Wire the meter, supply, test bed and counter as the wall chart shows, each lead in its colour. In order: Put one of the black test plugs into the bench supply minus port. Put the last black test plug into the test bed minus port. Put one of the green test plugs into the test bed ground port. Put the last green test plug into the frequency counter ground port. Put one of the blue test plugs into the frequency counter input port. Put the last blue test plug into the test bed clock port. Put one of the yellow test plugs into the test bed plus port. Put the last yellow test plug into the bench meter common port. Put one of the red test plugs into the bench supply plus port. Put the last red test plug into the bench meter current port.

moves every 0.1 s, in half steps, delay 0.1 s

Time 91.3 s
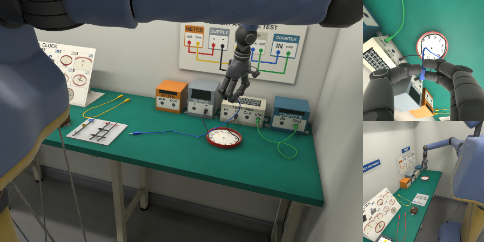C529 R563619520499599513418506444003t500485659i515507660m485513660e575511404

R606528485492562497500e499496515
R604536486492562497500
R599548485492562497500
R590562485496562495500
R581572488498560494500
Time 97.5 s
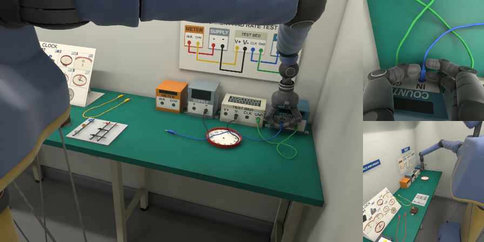C529 R616654530508600498405508529013t500481659i515516659m485517659e570517441

Rt500498500i500502501m500502501
R497496499t500500499i500499500
Rt500501500m500499500
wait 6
Rt500499500i500501500m500501500
R496484495t500496500i500503500m500503500
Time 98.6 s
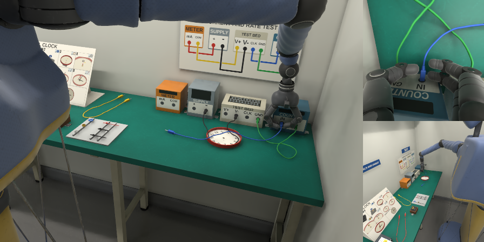C529 R616654530508600498405508529019t500479659i515520660m485520660e570517441

R495466491
R486448475
R477438451500498500500
R448440447501490502500
R414448460501478502500
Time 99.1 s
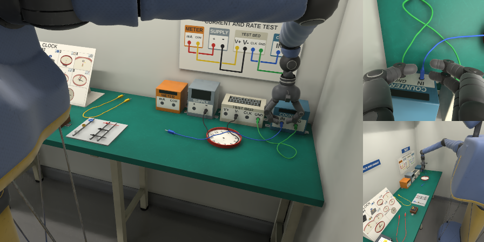C529 R610642522508600499404508526026t500475659i515523660m485523660e573512426

R385460480501466502500
R373470497499460503500e503490475
R365478507500460504500e501490491
R366484509500460504500e500496504
R367490506500458504500e498498511
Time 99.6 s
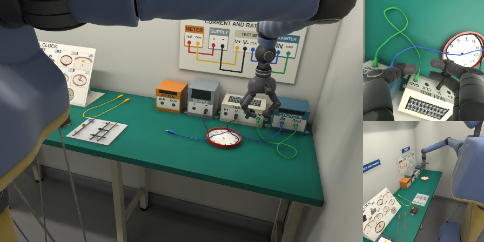C529 R582635521507600502400507497026t500475659i515523660m485523660e574510418

R367492506500458506500e498496516
R365494507500458506500e498498522
R365498507500460504500e496500534
R366500509500460504500e494496545
R367508506498458505500e493500550
